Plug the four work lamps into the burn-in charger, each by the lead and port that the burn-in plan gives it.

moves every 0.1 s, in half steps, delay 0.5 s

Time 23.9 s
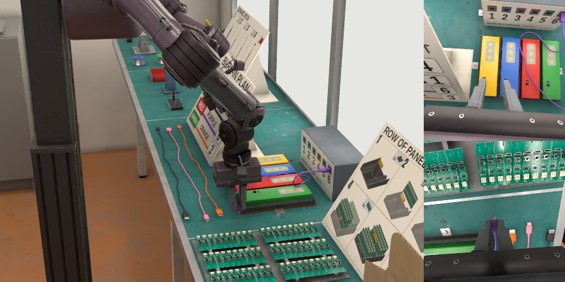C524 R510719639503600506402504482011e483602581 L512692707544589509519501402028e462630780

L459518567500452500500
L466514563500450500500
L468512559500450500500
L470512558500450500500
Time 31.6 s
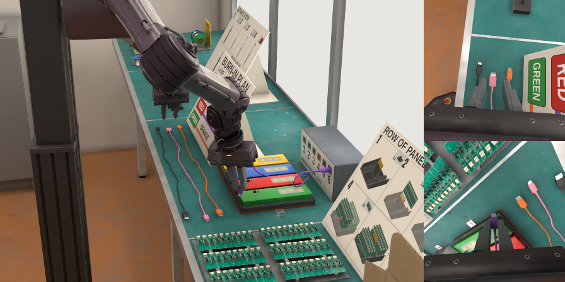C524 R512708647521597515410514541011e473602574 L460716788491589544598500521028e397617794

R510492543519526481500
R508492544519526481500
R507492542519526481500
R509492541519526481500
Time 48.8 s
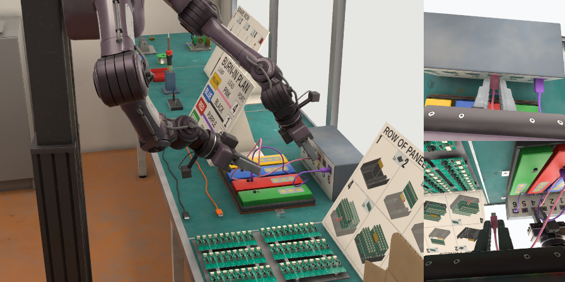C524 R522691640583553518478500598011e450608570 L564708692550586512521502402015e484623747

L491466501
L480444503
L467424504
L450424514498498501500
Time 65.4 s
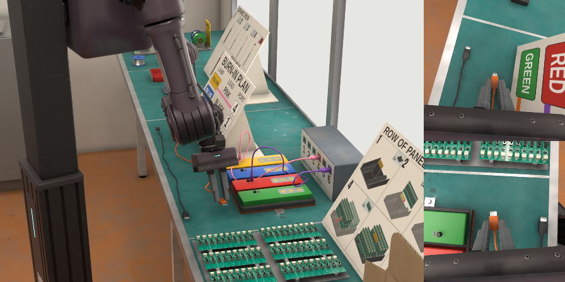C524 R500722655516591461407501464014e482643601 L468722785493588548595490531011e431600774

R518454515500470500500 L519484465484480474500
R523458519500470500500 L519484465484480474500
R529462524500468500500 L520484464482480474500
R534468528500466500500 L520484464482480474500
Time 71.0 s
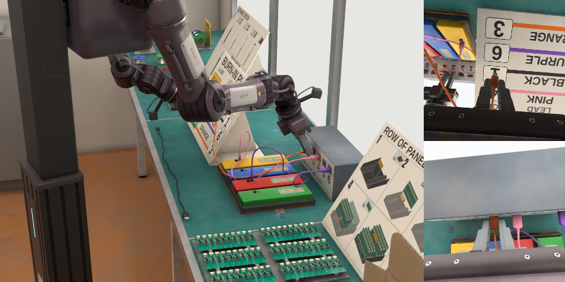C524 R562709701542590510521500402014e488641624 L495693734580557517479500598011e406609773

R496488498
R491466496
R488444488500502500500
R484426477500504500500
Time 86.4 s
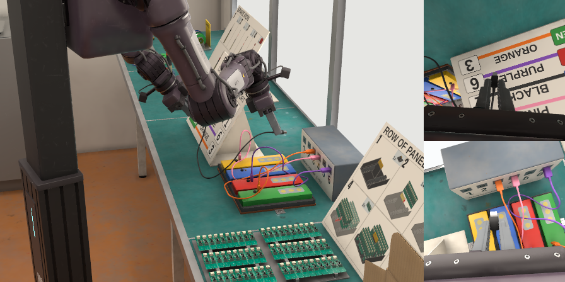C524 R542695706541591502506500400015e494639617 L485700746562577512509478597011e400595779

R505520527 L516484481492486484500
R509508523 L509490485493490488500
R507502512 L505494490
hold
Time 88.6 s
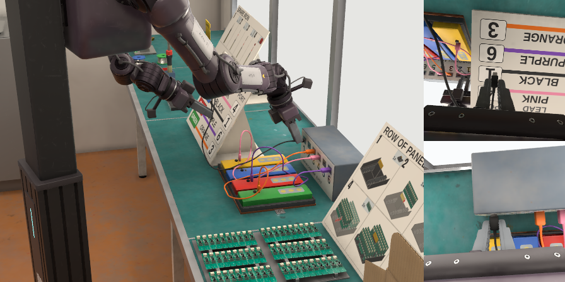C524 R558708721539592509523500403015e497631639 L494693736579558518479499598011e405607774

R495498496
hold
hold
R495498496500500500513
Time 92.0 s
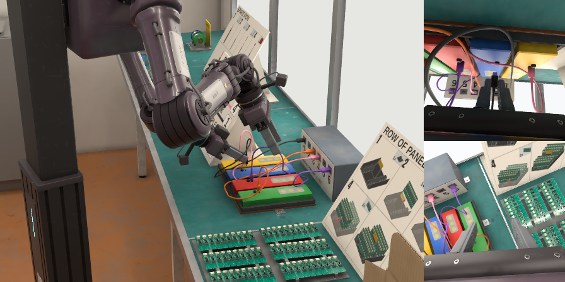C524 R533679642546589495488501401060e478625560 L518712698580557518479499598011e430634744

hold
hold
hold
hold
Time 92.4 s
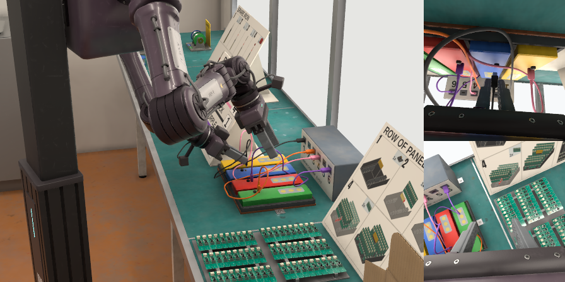C524 R532678638547588494486501401060e478622557 L518713698580558518479499598011e430634744

R495498503 L497498502
L496498505
hold
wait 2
L497508499
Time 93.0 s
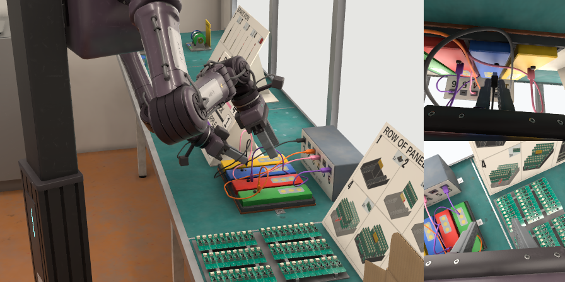C524 R532678637547588494486500401060e478622556 L517713698580558518479499598011e430634744

L496518498497500499500
L496518498
L499512498
L500512500
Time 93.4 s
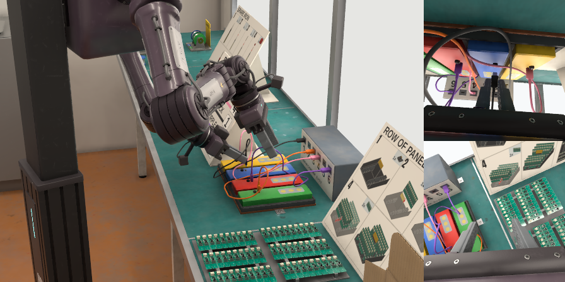C524 R532678638547588494486500401060e478622556 L517712699580558518479499598011e429633745

R498500501 L498514501
L498520501
L498526501
hold
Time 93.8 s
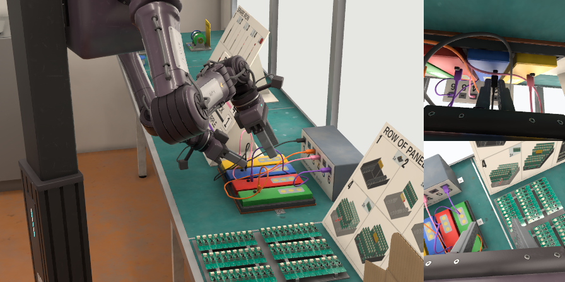C524 R532678638547588494486500401060e478622556 L517716698580557517479500598011e429634743

hold
L496508500
L496502500
L496500500
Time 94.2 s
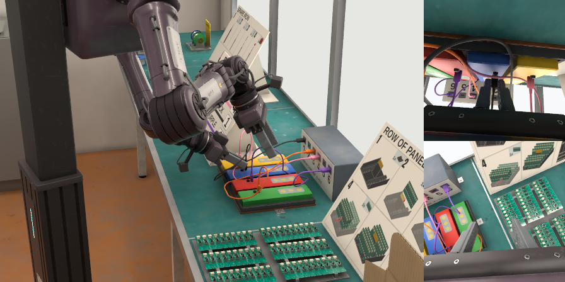C524 R531678638547588494486500401060e478622557 L517717698581556517479501598011e429635742

L494496499
hold
hold
L496500500
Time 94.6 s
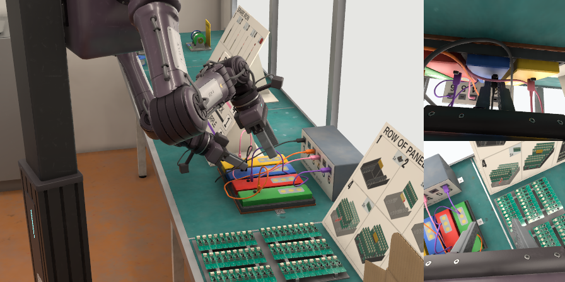C524 R532678638547588494486500401060e478622557 L518718698581556517479500598011e430635741

L496502500
hold
hold
L496502500501500502513
hold
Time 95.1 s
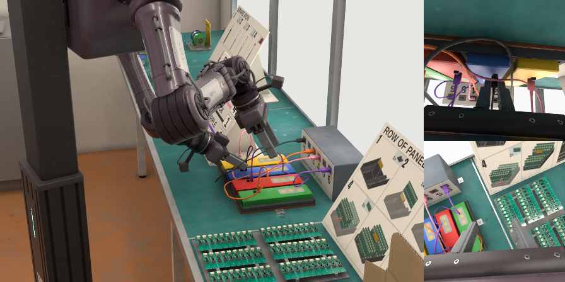C524 R532678638547588494486500401060e478622556 L517717698580558517479500598011e429635742

hold
hold
L498500501
hold
L496496500
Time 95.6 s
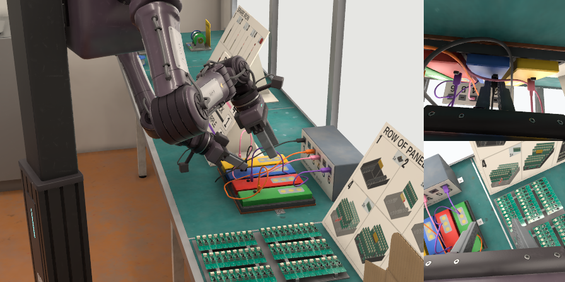C524 R532678638547588494486500401060e478622556 L517717698580557517479500598011e429635742

L485486498
L469476496
L454462493498500501500
L444452492498500504536e486484534
L441442496497500511500
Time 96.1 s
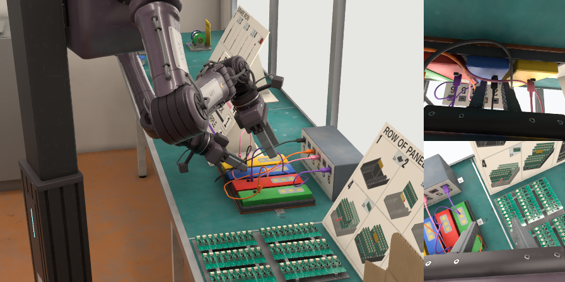C524 R532678638547588494486500401060e478622557 L517718698580558517479500598024e429635742

L441436503497500518500
L441432508496500524500
L444430508493500528500
L450436510495500526500
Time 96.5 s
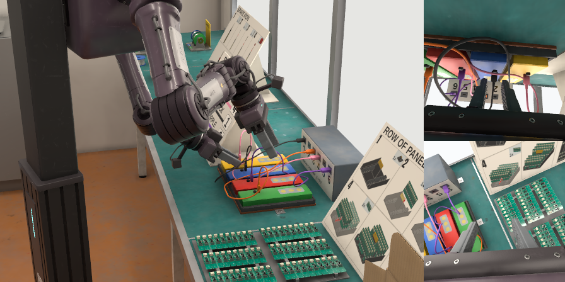C524 R532678638547588494486500401060e478622556 L511713697579558517479500598024e427634745

L456444508496500521500
L465456505496500517500
L474468504498500513500
L485482502500500507500
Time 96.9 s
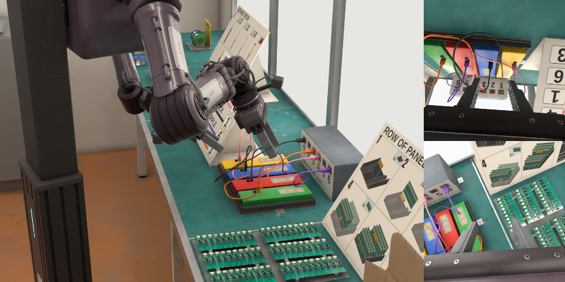C524 R532678638547588494486500401060e478622557 L498699697571569515479500598055e422628756

hold
hold
hold
hold
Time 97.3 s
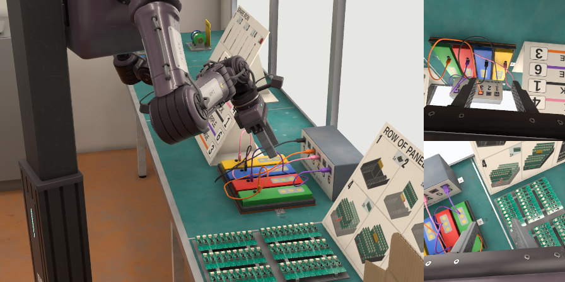C524 R532678638547588494486500401060e478622557 L489687699558580512479500598060e414621764

hold
L496500498
hold
hold
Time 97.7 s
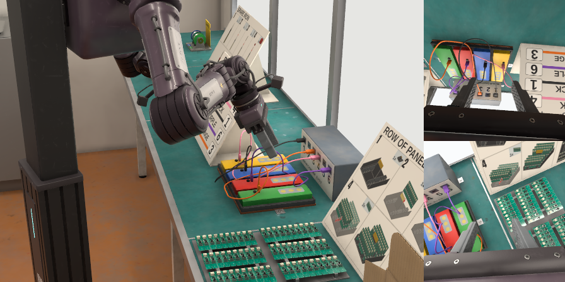C524 R532678638547588494486500401060e478622557 L487685700556582512479500598060e412620765

hold
hold
hold
hold
hold
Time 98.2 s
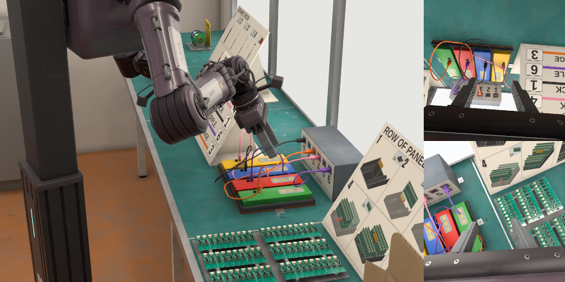C524 R532678638547588494486500401060e478622557 L487685699556582512479499598060e412620765

hold
hold
hold
hold
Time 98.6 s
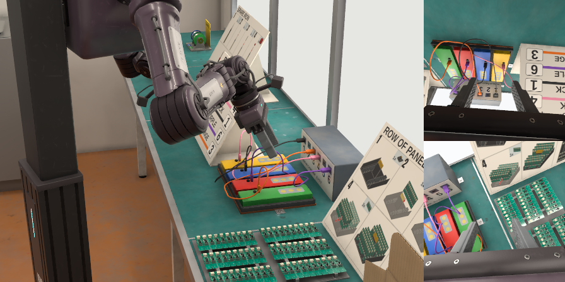C524 R532678638547588494486500401060e478622557 L487685699556582512479499598060e412620765

hold
hold
hold
hold
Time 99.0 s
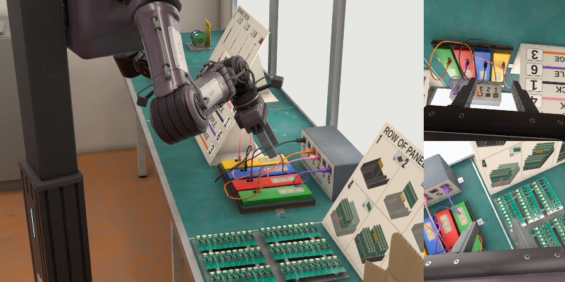C524 R532678638547588494486500401060e478622557 L487685699556582512479500598060e412620765

done
